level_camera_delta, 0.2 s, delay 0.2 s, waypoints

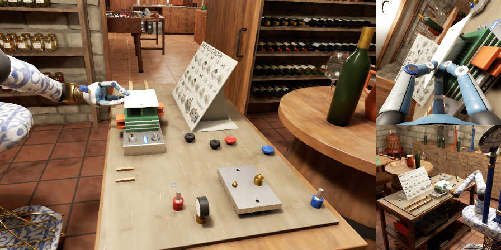R -205 337 875, 100 -2 -9, 1 100 -4, 0, tips 0 -9 146, 4 4 146, -5 4 145. Base. Camera 479, 2 45 89, 100 -4 0

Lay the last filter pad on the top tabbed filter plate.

R500512499500500500546t500532475i466479461m535479463 B499500500
